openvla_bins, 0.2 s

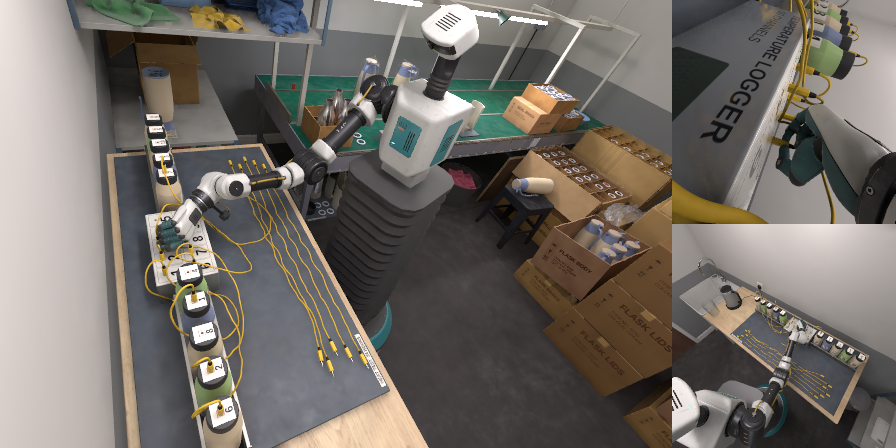R -480 46 904, -92 39 -9, 35 68 -65, 0, tips 16 38 106, 18 57 108, 7 44 64, -10 42 57, -22 42 52. Base. Camera 870, 21 -70 -68

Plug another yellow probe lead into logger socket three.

128 129 128 128 128 128 17 127 113 134 125 142 133 127 128 133 128 128 131 129 126 132 128 128 128
